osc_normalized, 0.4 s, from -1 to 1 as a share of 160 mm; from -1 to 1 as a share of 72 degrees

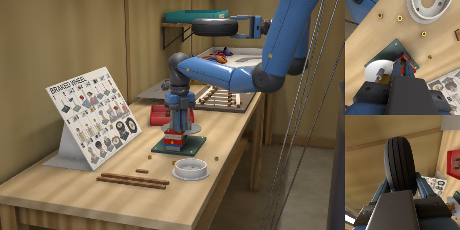R 334 -492 401, 100 5 0, 0 0 -100, 68. L 464 43 97, 0 0 -100, 81 59 0, 12. Camera 179 1456 556, 21 -94 -28, -98 -21 -1

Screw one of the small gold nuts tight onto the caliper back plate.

[0.000, 0.000, 0.000, 0.000, 0.000, 0.000, -0.23, -0.002, 0.002, -0.001, -0.006, -0.001, -0.090, 1.00]
